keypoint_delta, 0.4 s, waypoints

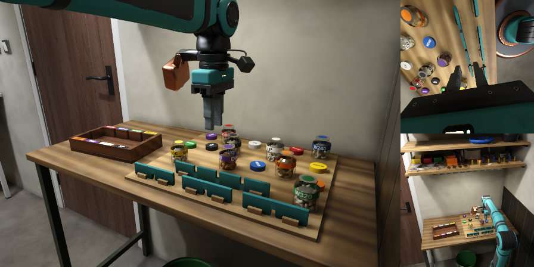R 27 163 571, -1 100 1, -53 0 -85, 28. Camera 331, -1 31 95, 100 2 0

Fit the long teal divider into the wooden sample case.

R508635498502500498503500498
